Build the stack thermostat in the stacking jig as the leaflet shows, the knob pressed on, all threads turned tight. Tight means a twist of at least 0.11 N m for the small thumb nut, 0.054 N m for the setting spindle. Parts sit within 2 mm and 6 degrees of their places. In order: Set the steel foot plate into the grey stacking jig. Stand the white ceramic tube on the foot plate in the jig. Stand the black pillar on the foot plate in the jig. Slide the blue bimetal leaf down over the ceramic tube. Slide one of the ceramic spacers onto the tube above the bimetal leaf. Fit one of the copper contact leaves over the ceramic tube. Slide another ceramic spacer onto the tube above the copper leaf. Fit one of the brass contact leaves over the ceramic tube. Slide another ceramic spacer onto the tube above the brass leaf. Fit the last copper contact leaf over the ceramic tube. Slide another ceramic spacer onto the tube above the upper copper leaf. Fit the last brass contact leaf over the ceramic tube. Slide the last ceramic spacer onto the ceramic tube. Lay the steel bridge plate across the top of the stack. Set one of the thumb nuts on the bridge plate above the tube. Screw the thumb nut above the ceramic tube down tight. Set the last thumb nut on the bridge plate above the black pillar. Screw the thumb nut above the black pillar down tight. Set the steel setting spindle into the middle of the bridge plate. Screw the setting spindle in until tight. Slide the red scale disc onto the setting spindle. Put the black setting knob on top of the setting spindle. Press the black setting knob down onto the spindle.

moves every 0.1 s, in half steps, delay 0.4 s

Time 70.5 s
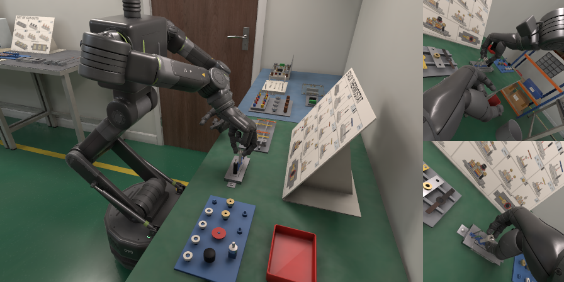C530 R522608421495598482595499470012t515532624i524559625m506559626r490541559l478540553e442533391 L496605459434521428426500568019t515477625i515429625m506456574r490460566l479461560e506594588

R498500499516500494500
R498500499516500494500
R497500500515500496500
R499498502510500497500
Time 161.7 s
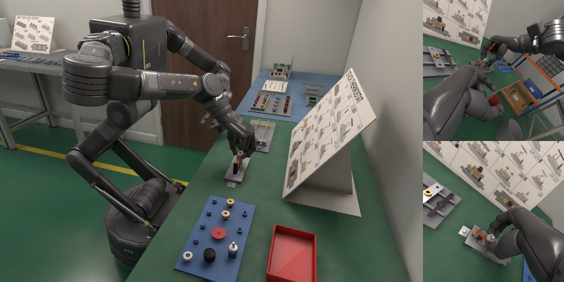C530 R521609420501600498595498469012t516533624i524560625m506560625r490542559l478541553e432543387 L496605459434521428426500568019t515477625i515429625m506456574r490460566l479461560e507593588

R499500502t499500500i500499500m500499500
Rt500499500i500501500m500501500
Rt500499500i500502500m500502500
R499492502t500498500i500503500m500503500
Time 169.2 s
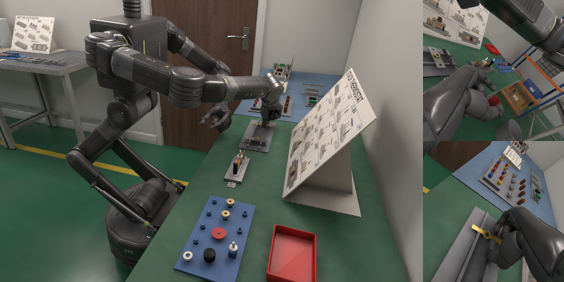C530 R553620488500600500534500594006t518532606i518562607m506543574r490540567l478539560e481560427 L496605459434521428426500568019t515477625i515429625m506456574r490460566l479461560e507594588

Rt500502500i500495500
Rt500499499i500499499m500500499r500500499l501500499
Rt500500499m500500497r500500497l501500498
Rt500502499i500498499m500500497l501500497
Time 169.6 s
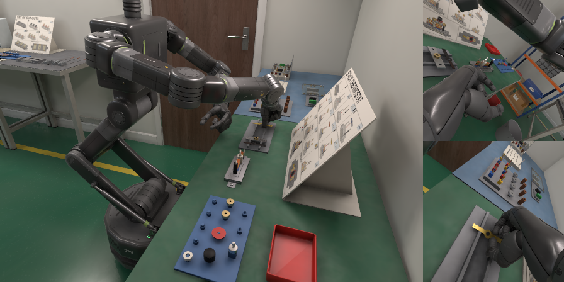C530 R553620487500600500534500594000t517536606i519556608m506543574r490540567l478539560e481560427 L496605459434521428426500568019t515477625i515429625m506456574r490460566l479461560e507594588

Rm500500497r500500497
R497492500m500500497r500500497l500500498
R497486500
R497476500e501482496
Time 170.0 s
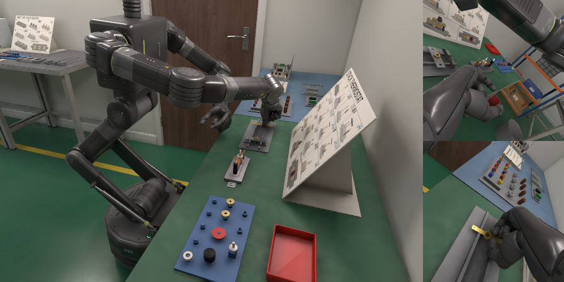C530 R553620487500600500534500594000t517535606i519555607m506543572r490540565l479539558e481560427 L496605459434521428426500568019t515477625i515429625m506456574r490460566l479461560e507594588

R498468499t501502499m500500499r500501499l500501499
R498466499
R499468502
R499478502
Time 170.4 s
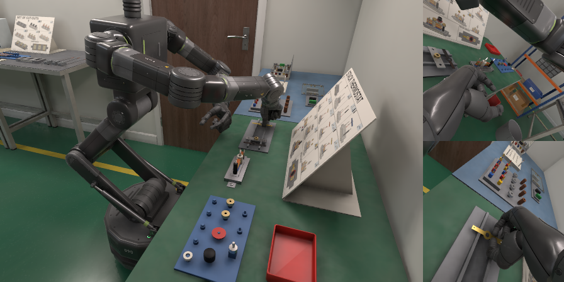C530 R553619487500600500534500594000t517535606i519555608m506544569r490540562l479539556e481559426 L496605459434521428426500568019t515477625i515429625m506456574r490460566l479461560e507594588

hold
hold
R497498500
hold
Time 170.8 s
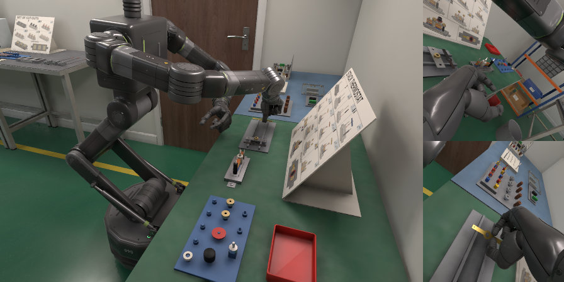C530 R553613487500600500534500594000t517535606i519555608m506544568r490541561l479540555e481556426 L496605459434521428426500568019t515477625i515429625m506456574r490460566l479461560e507594588

R495494494500504500500
R490486483500508500500
R483474463500520500500
R472462440500532500500
R464458420502546501500e442454416
R460462412502554501500
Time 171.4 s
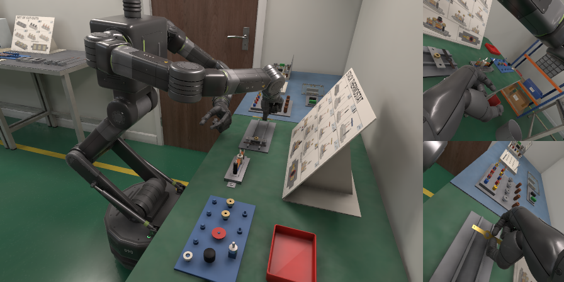C530 R552612487500600500535500594000t517535606i519555608m506544568r490541561l479540555e480555424 L496605459434521428426500568019t515477625i515429625m506456574r490460566l479461560e507594588

R458474411500558503500
R459484414500560503500
R460490415502560504500
R462492419502560504500
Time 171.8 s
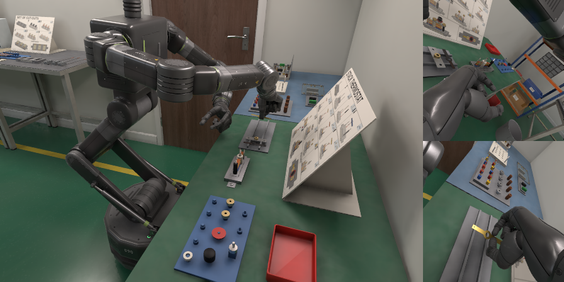C530 R548607477500600500552500586000t517535606i519555608m506544568r490541561l479540555e473550414 L496605459434521428426500568019t515477625i515429625m506456574r490460566l479461560e507594588

R462494419500560503500e436476459
R462494419500560503500e439478466
R462494419500560503500 Le503494500
R460494415500562503500
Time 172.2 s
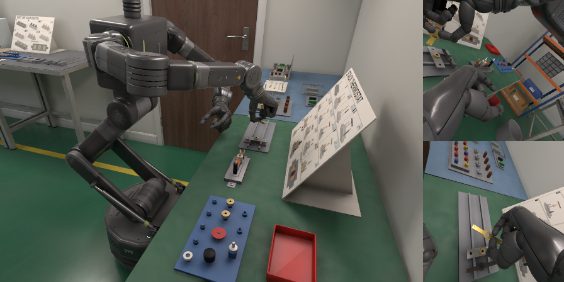C530 R540603460498600501580500559000t517535606i519555608m506544568r490541561l479540555e459543400 L496605459434521428426500568019t515477625i515429625m506456574r490460566l479461560e507594588

R458496411500562503500
R458492408500560503500
R456494407500556503500e441498479
R460496415500548503500e447498484 Le500500500
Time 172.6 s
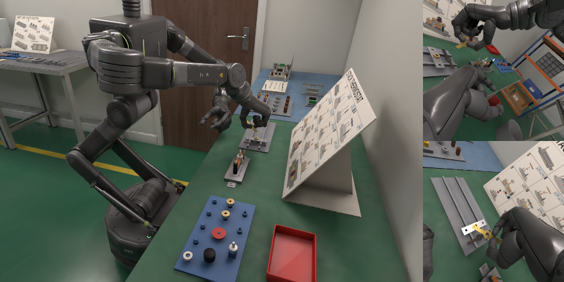C530 R532602442498600503598502519000t517535606i519555608m506544568r490541561l479540555e444540391 L496605459434521428426500568019t515477625i515429625m506456574r490460566l479461560e507593588

R468506432500536503500e459502488
R479518458499522502500e477508494
R489526477
R495530494
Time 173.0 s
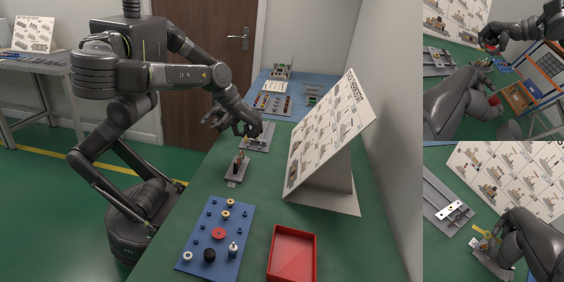C530 R524602424498600505598503481000t517535606i519555608m506544568r490541561l479540555e432540387 L496605458434521428426500568019t515477625i515429625m506456574r490460566l479461560e507593588

R497528500
R498524503500500500500
R499514502
hold
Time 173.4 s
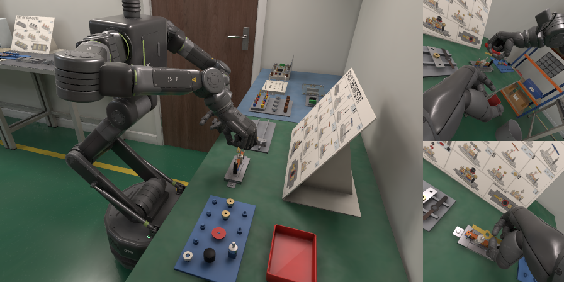C530 R521606416498600505594504467000t517535606i519555608m506544568r490541561l479540555e429542386 L496605459434521428426500568019t515477625i515429625m506456574r490460566l479461560e507593588

Ri501497498
hold
hold
R500498503
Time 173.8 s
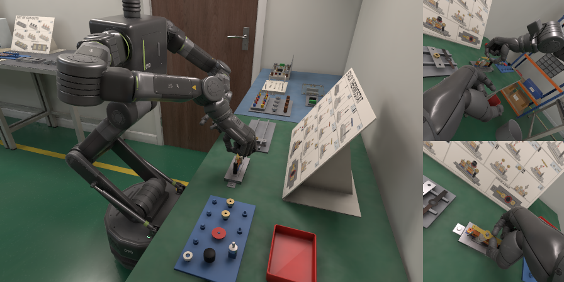C530 R520610416498600505594504467000t517535606i519555608m506544568r490541561l479540555e429543386 L496605459434521428426500568019t515477625i515429625m506456574r490460566l479461560e507593588

R500498503497500500500
R499500504486504509500
R499500504472506519500
R501498508467506518500
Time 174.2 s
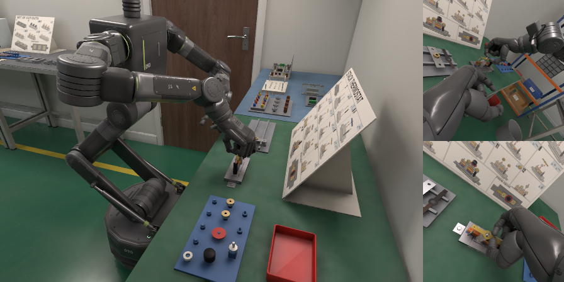C530 R520610416498600505594504467000t518535606i519554607m506544568r490541561l479540555e429543386 L496605459434521428426500568019t515477625i515429625m506456574r490460566l479461560e507593588

R501500506472504512500
R499502504484502506500
R497502500
R497500500
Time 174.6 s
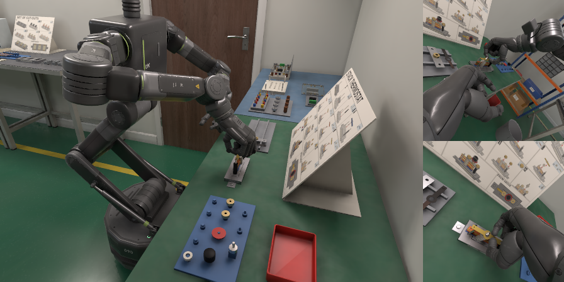C530 R520611416490599494593507464000t518535606i519554607m506544568r490541561l479540555e437542389 L496605458434521428426500568019t515477625i515429625m506456574r490460566l479461560e507593588

R497500498
hold
R498500499
hold
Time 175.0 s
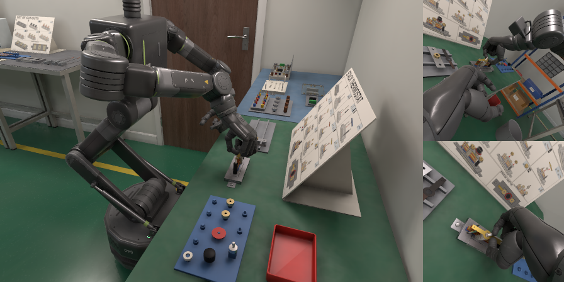C530 R520611416486598485592507462000t518535606i519554607m506544568r490541561l479540555e440542390 L496605459434521428426500568019t515477625i515429625m506456574r490460566l479461560e507593588

R499500502503500500500i500499499
R498502503507500497500
R498502503508500496500e492498497
R498500503507498497500
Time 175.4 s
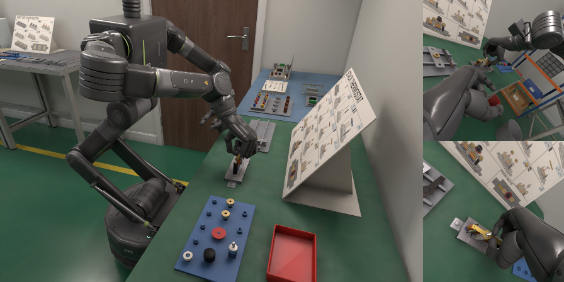C530 R520612415486598485592507463000t518535606i519554607m506544568r490541561l479540555e440542390 L496605459434521428426500568019t515477625i515429625m506456574r490460566l479461560e507593588

hold
hold
hold
hold
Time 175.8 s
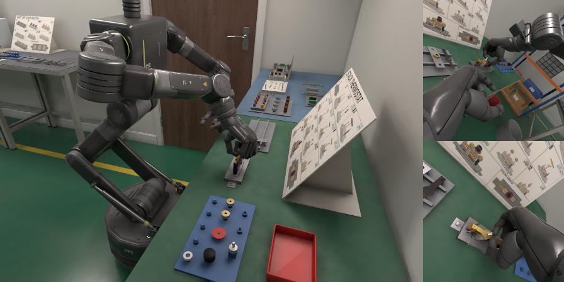C530 R520612416487598488592507463000t518535606i519555607m506544568r490541561l479540555e439542389 L496605459434521428426500568019t515477625i515429625m506456574r490460566l479461560e507593588

hold
hold
R500498503
R499498504
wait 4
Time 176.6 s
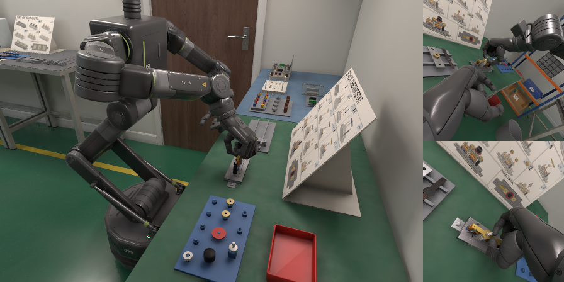C530 R520612416488599489593508464000t518535606i519555607m506544568r490541561l479540555e438541389 L496605459434521428426500568019t515477625i515429625m506456574r490460566l479461560e507594588

R499498502503500502500
R500500500509500504500
R500500500514500508500
R500500500514500508500
R499500502513500507500
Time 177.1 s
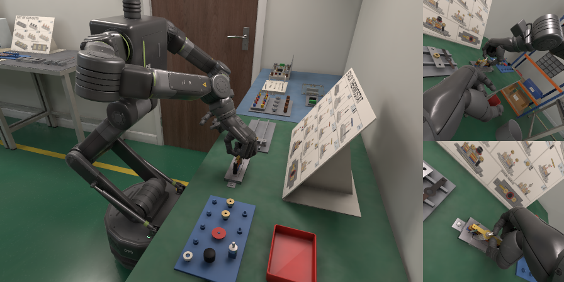C530 R520613416488599489593508464000t518535606i519555607m506544568r490541561l479540555e438541389 L496605459434521428426500568019t515477625i515429625m506456574r490460566l479461560e507594588

R500500503511500505500t500502499i500499500
R500498503508500503500t500501500
Rt500499500i500501500
R499496502t500498500
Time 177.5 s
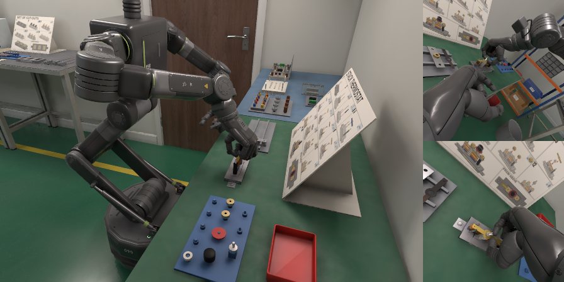C530 R520613416483599498592515464000t518535606i519555607m506544568r490541561l479540555e438542389 L496605459434521428426500568019t515477625i515429625m506456574r490460566l479461560e507594588

R497494500t500497500i500503500
R497488500500500497500t500495500i499506500m500500501r500500501l500500501
R498476503499500492500i499507500m500500503r500500502l500499502
R498456503498500482500t500498500m500500504r500499503l500499503
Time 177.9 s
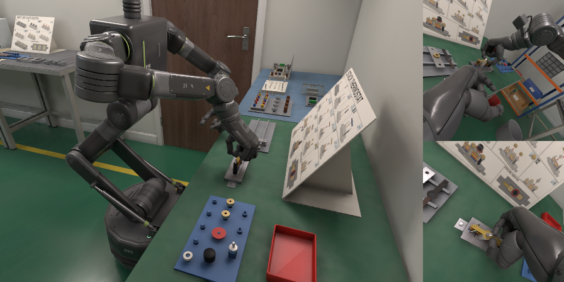C530 R520613416481598502592518465000t518535606i519555607m506544568r490541561l479540555e438542389 L496605459434521428426500568019t515477625i515429625m506456574r490460566l479461560e507594588

R495438504497500473500m500500504r500500502
R493436503496500475500r500500502l500500502
R493446503497500480500r500500502
R498470503m500500501l501500501
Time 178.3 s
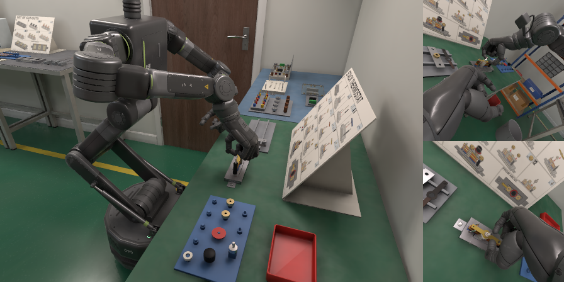C530 R520612416483599502592516465007t518530606i518561607m506543570r490541562l478540556e436542388 L496605459434521428426500568019t515477625i515429625m506456574r490460566l479461560e507594588

hold
R500498503
R499498502500500500500
hold
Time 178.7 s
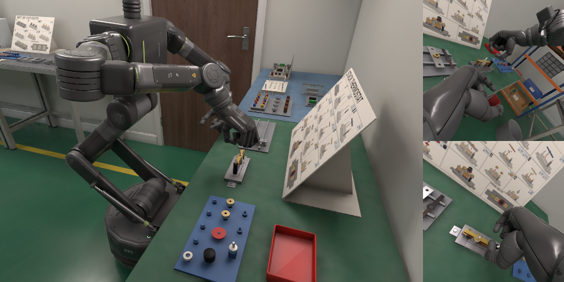C530 R520600416500600500594500465008t518530606i518563607m506543574r490540565l478539559e428540386 L495605459434521428426500568019t515477625i515429625m506456574r490460566l479461560e507594588

Rt500499502i499502503m500500501
Rt500494508i499510511m499501511
Rt501479517i498524517m498513533
Rt500469516i505535513m498541546
